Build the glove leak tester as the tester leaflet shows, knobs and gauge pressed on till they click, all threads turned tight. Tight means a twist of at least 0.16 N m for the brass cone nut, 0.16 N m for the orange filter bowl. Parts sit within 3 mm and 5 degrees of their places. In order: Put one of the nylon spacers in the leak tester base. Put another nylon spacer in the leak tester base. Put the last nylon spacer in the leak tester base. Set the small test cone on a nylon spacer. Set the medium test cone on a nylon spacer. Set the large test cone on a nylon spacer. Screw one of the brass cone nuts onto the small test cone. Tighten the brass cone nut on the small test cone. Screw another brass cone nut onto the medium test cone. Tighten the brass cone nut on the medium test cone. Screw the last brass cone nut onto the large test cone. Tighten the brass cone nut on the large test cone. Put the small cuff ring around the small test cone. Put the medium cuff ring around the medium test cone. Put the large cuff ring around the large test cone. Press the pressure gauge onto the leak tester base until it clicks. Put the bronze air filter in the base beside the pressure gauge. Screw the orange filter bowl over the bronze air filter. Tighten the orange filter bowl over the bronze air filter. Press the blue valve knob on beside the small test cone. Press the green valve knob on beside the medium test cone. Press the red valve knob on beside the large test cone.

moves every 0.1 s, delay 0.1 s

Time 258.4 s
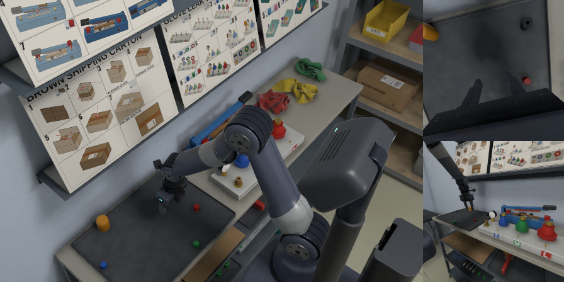C545 R463795464482598512555500583054e524675431

R449500490502498504500
R448500491502497504500
R449500492502497504500
R450499492502498504500
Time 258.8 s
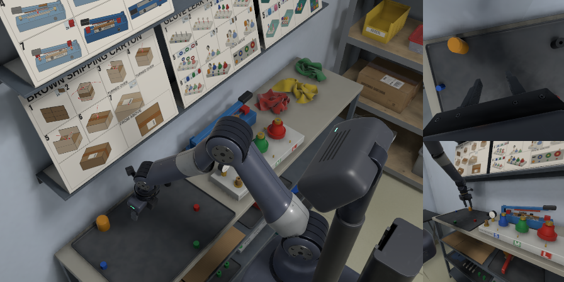C545 R440795458477596514552500585054e513682429

R453499493502498503500
R459499494502498503500
R470499495501499503500
R481499497
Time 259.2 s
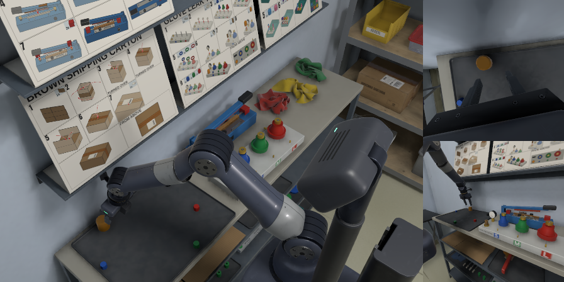C545 R421795455473595516550499587054e502691427

R491498499
R499499500500499501500
R502499500
hold
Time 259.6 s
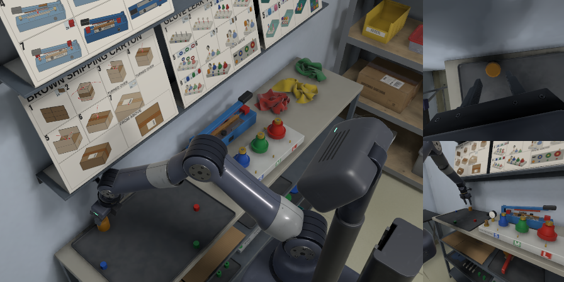C545 R414795454471594517549500587054e500694426

hold
R501499500
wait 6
R503498500
hold
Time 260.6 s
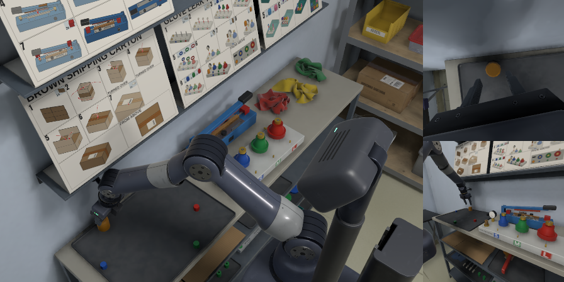C545 R414795454470594516549500587054e500694426

hold
R501499501
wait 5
R499506501
R497512502
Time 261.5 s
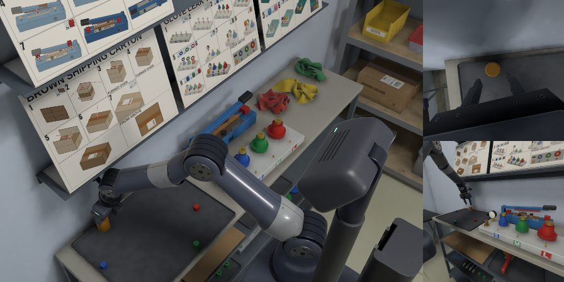C545 R414795454470594516549500587054e500693427

R496517503
R495517503
R495518503
R496517503
